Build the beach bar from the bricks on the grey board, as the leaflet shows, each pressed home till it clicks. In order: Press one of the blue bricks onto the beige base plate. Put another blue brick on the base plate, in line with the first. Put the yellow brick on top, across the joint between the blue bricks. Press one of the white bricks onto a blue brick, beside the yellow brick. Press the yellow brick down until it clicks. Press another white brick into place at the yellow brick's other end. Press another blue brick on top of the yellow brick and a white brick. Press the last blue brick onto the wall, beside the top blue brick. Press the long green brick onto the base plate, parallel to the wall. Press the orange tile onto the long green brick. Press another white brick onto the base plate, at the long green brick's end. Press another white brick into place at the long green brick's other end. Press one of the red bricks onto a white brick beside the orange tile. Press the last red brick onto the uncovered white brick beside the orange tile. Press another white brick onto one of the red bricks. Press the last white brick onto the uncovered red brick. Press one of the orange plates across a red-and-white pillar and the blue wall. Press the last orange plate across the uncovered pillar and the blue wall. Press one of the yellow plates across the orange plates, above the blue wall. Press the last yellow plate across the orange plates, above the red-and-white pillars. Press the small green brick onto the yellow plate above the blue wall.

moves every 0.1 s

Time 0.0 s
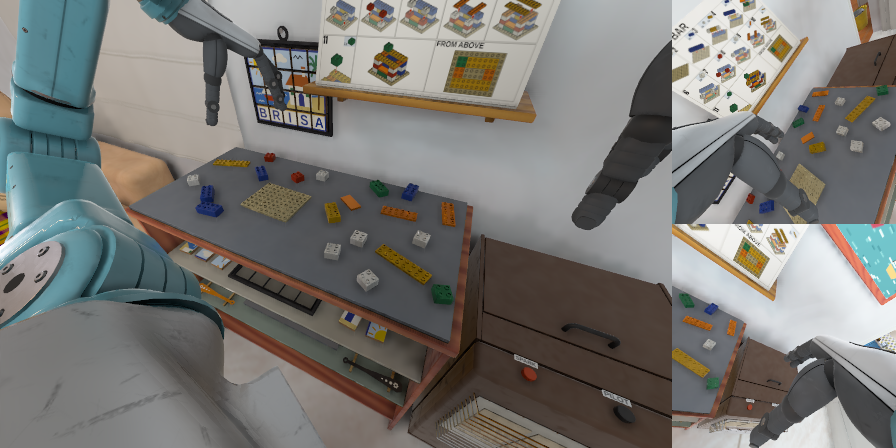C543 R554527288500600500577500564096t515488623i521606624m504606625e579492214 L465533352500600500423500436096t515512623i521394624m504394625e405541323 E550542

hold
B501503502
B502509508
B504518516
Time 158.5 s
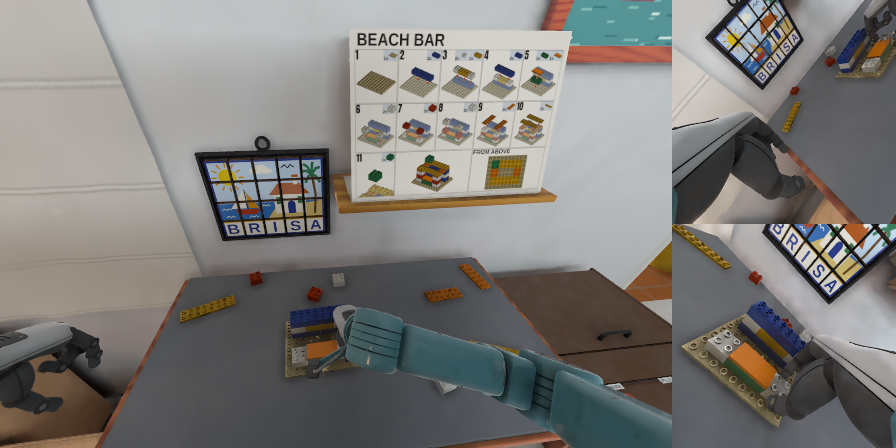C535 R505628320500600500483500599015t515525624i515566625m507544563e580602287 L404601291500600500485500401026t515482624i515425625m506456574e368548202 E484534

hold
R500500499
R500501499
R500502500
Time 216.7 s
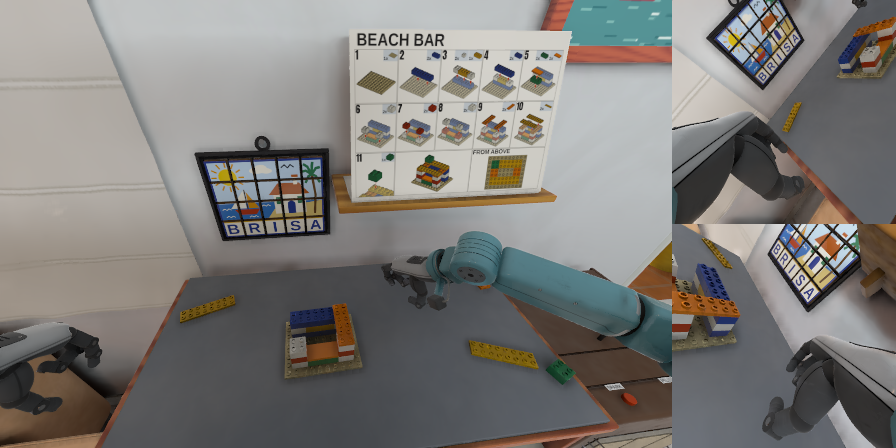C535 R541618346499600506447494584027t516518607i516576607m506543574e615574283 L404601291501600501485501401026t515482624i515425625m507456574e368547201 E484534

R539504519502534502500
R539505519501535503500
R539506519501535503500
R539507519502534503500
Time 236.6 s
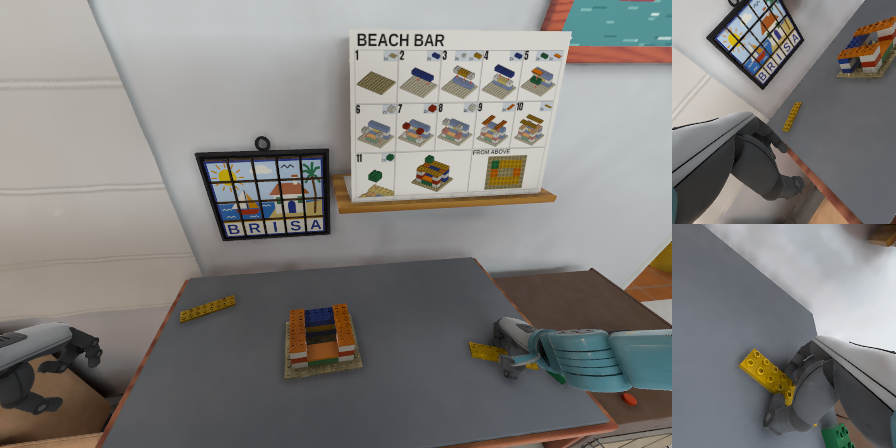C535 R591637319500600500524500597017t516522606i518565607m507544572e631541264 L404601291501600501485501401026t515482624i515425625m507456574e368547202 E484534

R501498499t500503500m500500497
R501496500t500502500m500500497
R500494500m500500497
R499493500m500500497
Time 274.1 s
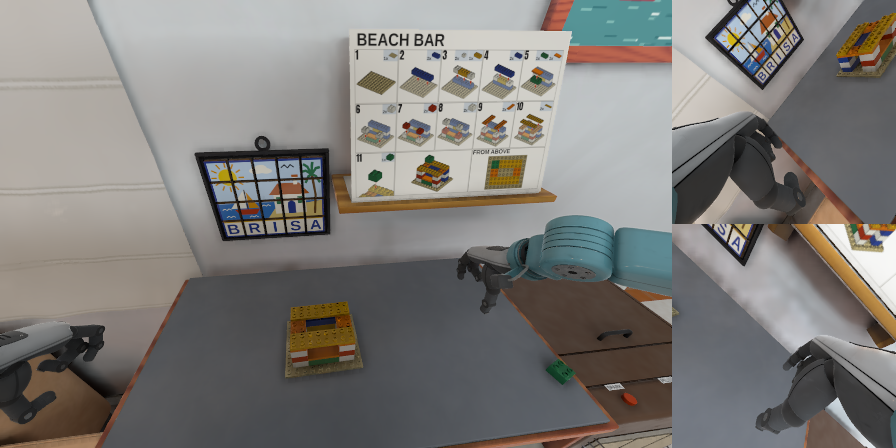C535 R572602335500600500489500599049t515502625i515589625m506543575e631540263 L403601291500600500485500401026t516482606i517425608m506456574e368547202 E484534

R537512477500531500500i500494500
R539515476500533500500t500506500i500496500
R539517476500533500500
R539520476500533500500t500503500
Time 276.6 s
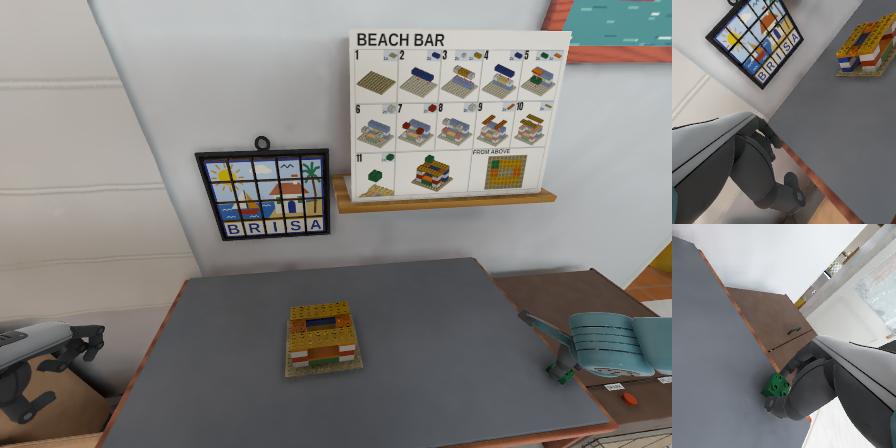C535 R614631309500600500590500544018t516524624i516569625m506543574e632536259 L403601291500600500485500401026t516482606i517425608m506456574e368547202 E484534

Rt499504500i499496500
Rt499500500i500499500
R498497501499499500500t501507498i501492498m500500499
R494494503499498500500t502515496i503485496m500500497
R483489507500496500500t502521494i503480494
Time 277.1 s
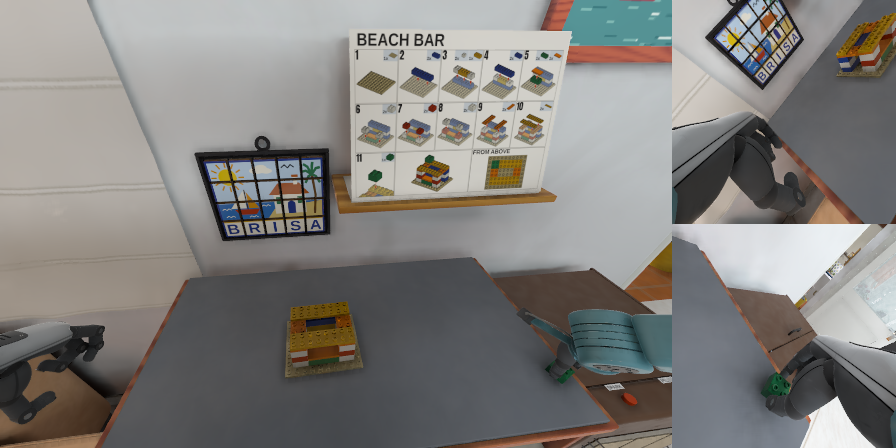C535 R613630309500600500589501545015t515526624i515568625m506543573e632536258 L403601291500600500485500401026t516482606i517425608m506456574e368547202 E484534

R471487512501493500500m500500497
R457486518500489500500i502480494m500500497
R447486521500486500500m500500497
R442486522500484500500t502520494m500500497
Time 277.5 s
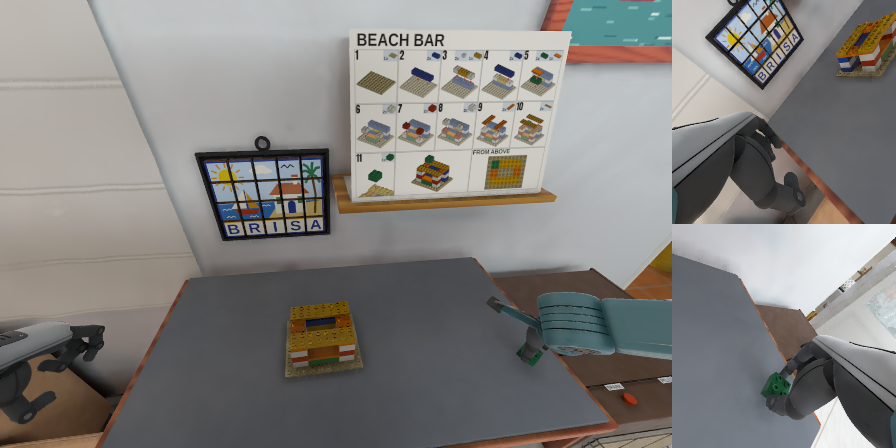C535 R597624316500600500582500557014t515526624i516567625m506544569e631545264 L403601291500600500485500401026t516482606i517425608m506456574e368547202 E484534

R441486522500484500500m500500497
R439486520500484500500
R439486518500484500500m500500497e471541538
R438487517500484500500e466535539
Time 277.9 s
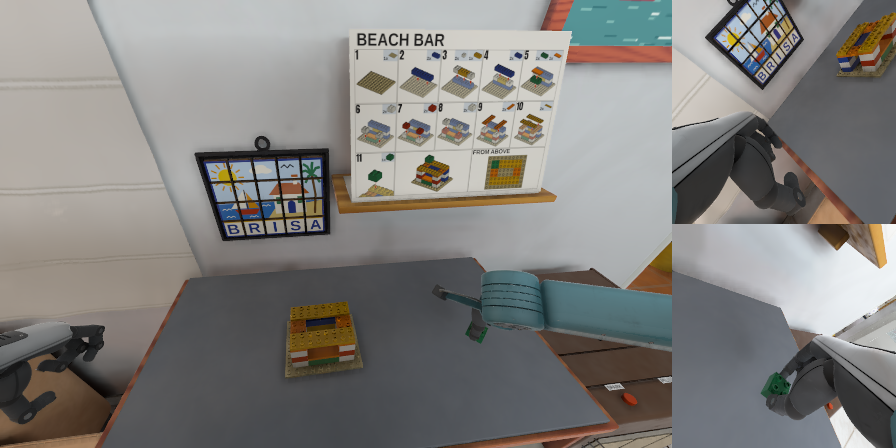C535 R572618324500600499566500575014t515526624i515567625m506544566e622563278 L403601291500600500485500401026t516482606i517425608m506456574e368547202 E484534

R438487516501484500500e461530539
R437488513500483500500m500501498
R437489512500483500500
R437490510500483501500
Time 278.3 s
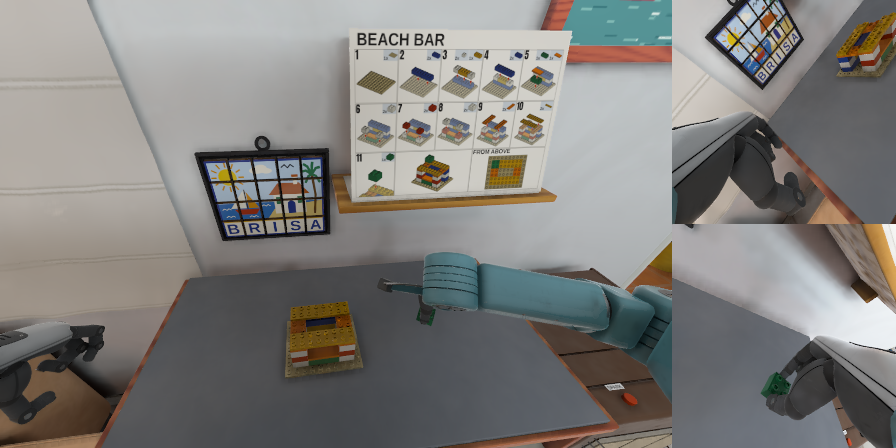C535 R549613330501600500549500587014t515526624i515567625m506544564e604574294 L403601291500600500485500401026t516482606i517425608m506456574e368547202 E484534

R436490508500483501500e454503530
R435491506500483501500e455487532
R436491505501483500500e455483529
R436493503501482500500e454491521
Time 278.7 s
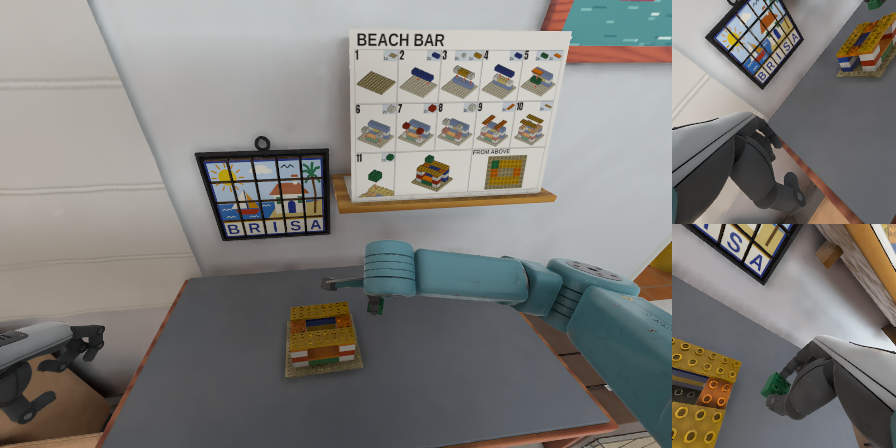C535 R519609333501600500524500597015t515526624i515567625m506545563e585572307 L403601291500600500485500401026t516482606i517425608m506456574e368547202 E484534

R436495501500482501500e453497515
R436498499500482501500e453499510
R438501497500483501500e455499507
R447503496500486501500
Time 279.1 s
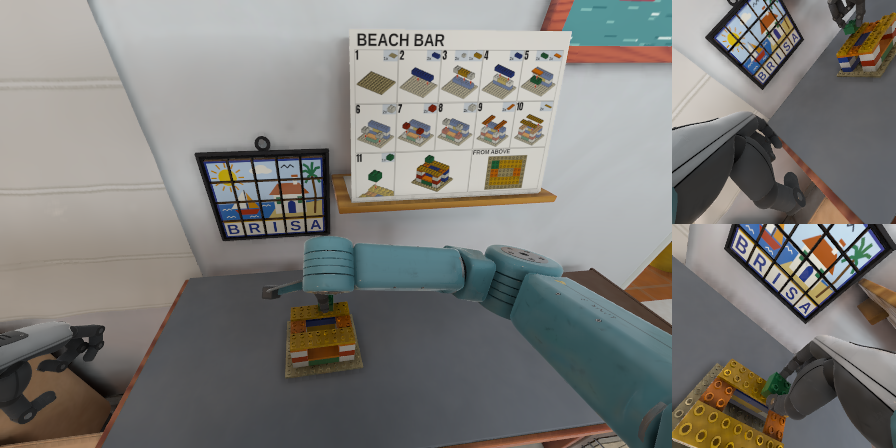C535 R495608333501600500501500600015t515526624i515567625m506545563e565571312 L403601291500600500485500401026t516482606i517425608m506456574e368547202 E484534

R460505497500489501500
R476505498500493501500
R488505499
R496503500500499501500
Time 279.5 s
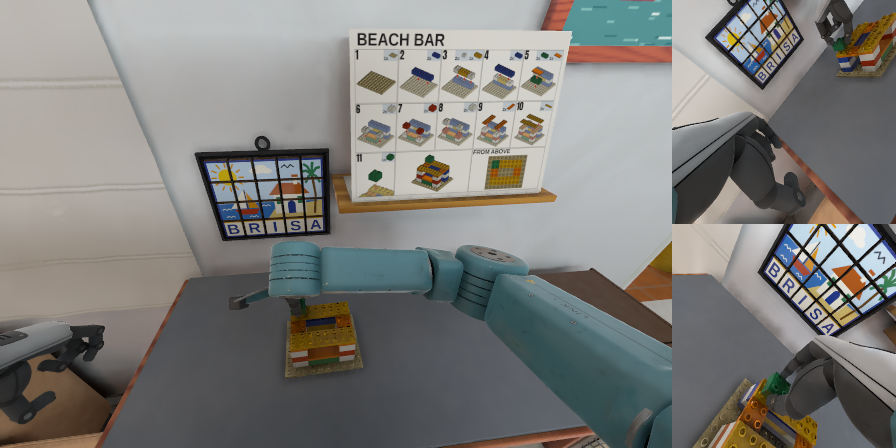C535 R480610332500600500487500599015t515526624i515567625m506545563e556571312 L404601291500600500485500401026t516482606i517425608m506456574e368547202 E484534

hold
hold
hold
hold
R500501498
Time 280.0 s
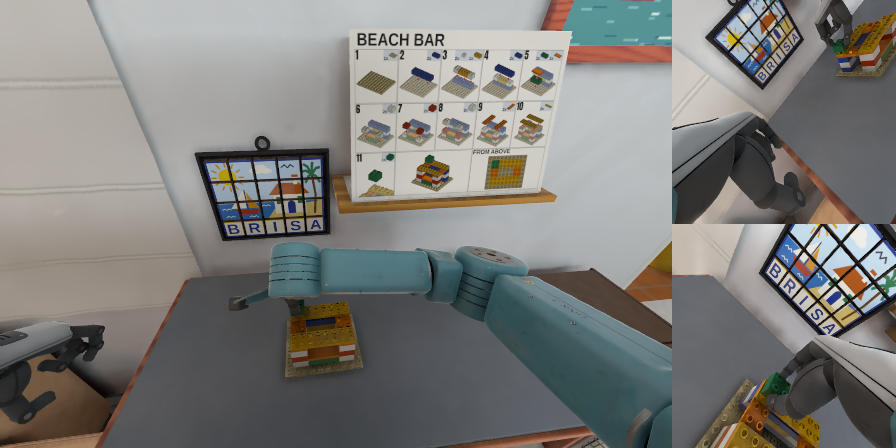C535 R480610332500600500487500599015t515526624i515567625m506545563e556572312 L403601291500600500485500401026t516482606i517425608m506456574e368547202 E484534

R500502497
R500501498500501500500
R500500499
R500500499
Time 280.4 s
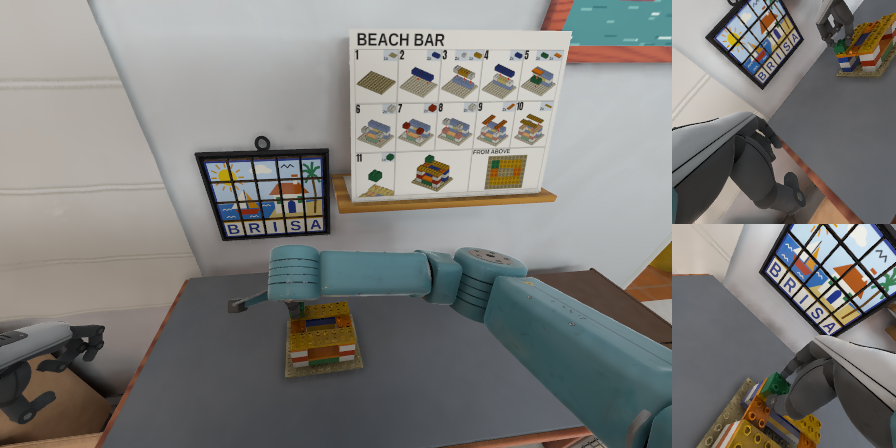C535 R480610331499600500488500599015t515526624i515567625m506545563e556572312 L403601291500600500485500401026t516482606i517425608m506456574e368547202 E484534

R500501499
R500502500
R500502500
R500502500
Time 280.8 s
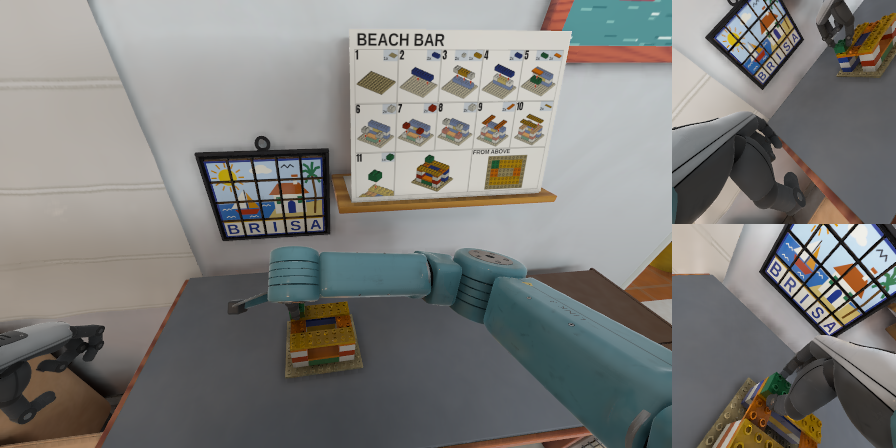C535 R480611331499600500488500599015t515526624i515567625m506545563e556572311 L403601291500600500485500401026t516482606i517425608m506456574e368547202 E484534

hold
hold
R501500500
R501499500
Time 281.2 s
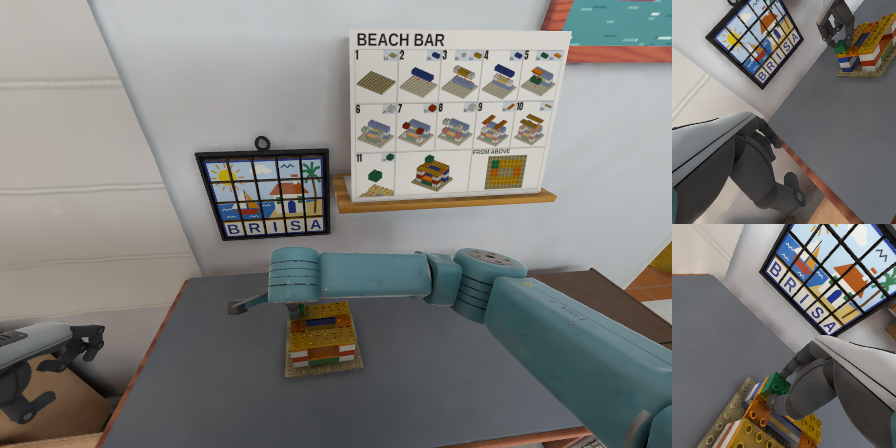C535 R480611331499600500488500599015t515526624i515567625m506545563e556572311 L403601291500600500485500401026t516482606i517425608m506456574e368547202 E484534

R500499501
R500499502
R500500501
R500501500
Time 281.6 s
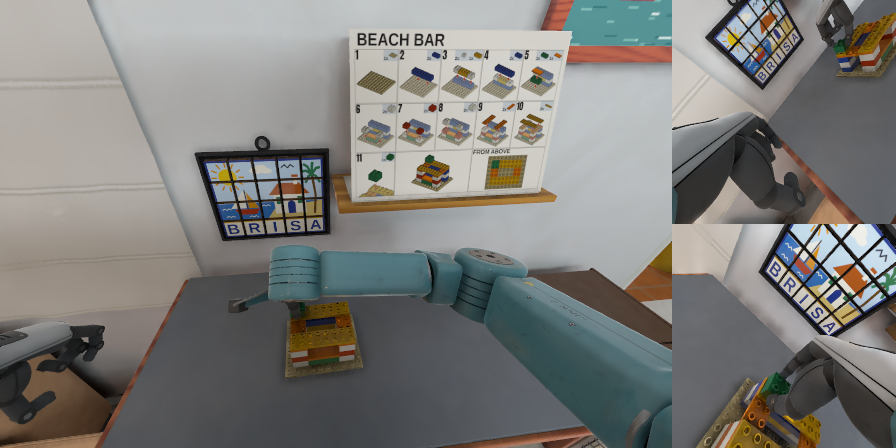C535 R480610331500600500488500599015t515526624i515567625m506545563e556572311 L403601291500600500485500401026t516482606i517425608m506456574e368547202 E484534

R500502500
R500503500
hold
hold
R500505500t503522493i503478492
